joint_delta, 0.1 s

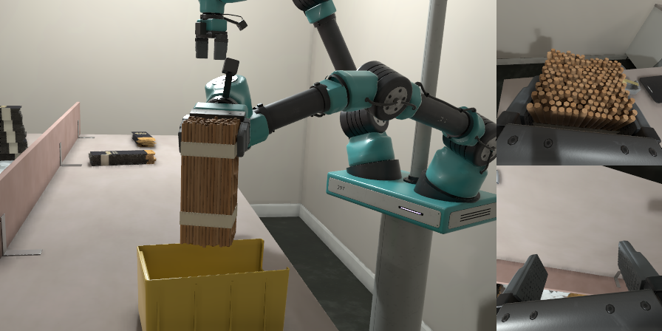R joints -8 17 88 -20 79 12, 572 -341 453, 0 0 -100, 0 100 0, 94. L joints -3 68 43 -103 56 -79, 970 326 323, 63 72 -30, 75 -66 0, 85. Camera 1425 1062 472, -57 -79 -21, -82 58 5

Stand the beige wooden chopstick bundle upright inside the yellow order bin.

L501499507494500508490
